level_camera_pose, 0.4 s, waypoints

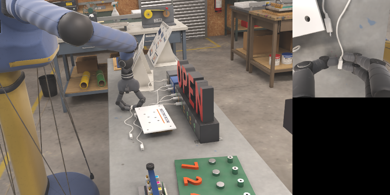R -132 670 1536, 1 100 8, -100 0 10, 10, tips 0 -19 158, 15 13 159, -15 14 160. Base. Camera 673, -3 37 93, 100 8 0
R467668634501600508400500510010t500500500i500500500m500500500 B500500500

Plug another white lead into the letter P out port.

R467668634501600508400500510008t500499500i500494501
